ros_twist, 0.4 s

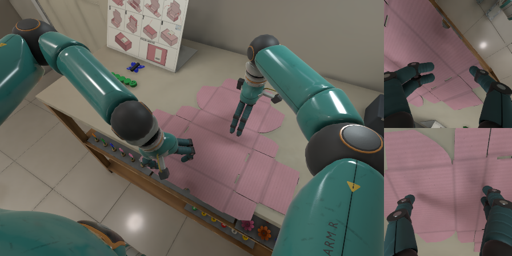R 645 -88 804, -2 0 -100, -100 5 2, 126, tips 0 -75 145, 12 74 146, -12 74 147. L 389 32 817, 22 -9 -97, -64 74 -22, 65, tips 0 51 146, 12 -31 130, -12 -31 131. Base. Camera 206 -155 1320, 49 31 -81, 48 -87 -4

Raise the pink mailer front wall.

right_twist: {linear: {x: 0.007, y: 0.000, z: -0.072}, angular: {x: 0.01, y: 0.00, z: 0.05}}
right_gripper: {position: 0.126}
right_thumb: {thumb_x: 0.000, thumb_y: 0.000, thumb_z: 0.000}
right_index: {index_x: 0.000, index_y: 0.000, index_z: 0.000}
right_middle: {middle_x: 0.000, middle_y: 0.000, middle_z: 0.000}
left_twist: {linear: {x: -0.042, y: -0.028, z: -0.016}, angular: {x: -0.14, y: -0.13, z: 0.62}}
left_gripper: {position: 0.061}
left_thumb: {thumb_x: 0.000, thumb_y: 0.005, thumb_z: 0.001}
left_index: {index_x: 0.000, index_y: 0.000, index_z: 0.000}
left_middle: {middle_x: 0.000, middle_y: 0.000, middle_z: 0.000}
cmd_vel: {linear: {x: 0.000, y: 0.000}, angular: {z: 0.000}}
